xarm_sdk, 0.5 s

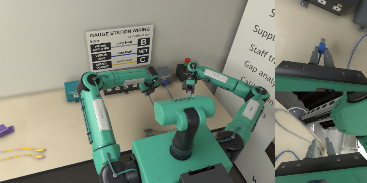R 427 -252 1020, -74 39 -55, -41 39 83, 26. L 625 -83 956, 29 -7 -95, 14 -98 12, 16. Base. Camera -353 315 1927, 70 -24 -67, -29 -96 3
right.set_servo_cartesian([427.3, -252.4, 1019.6, 123.6, -7.4, -122.9])
right.set_gripper_position(201)
left.set_servo_cartesian([625.0, -82.8, 956.1, 172.9, -16.1, 10.4])
left.set_gripper_position(123)
base.move(0.0, 0.0, 0.0)

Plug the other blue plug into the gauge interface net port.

right.set_servo_cartesian([426.9, -252.8, 1019.4, 123.6, -7.4, -122.8])
left.set_servo_cartesian([698.5, -78.0, 926.6, 179.8, -14.5, -0.1])
left.set_gripper_position(0)
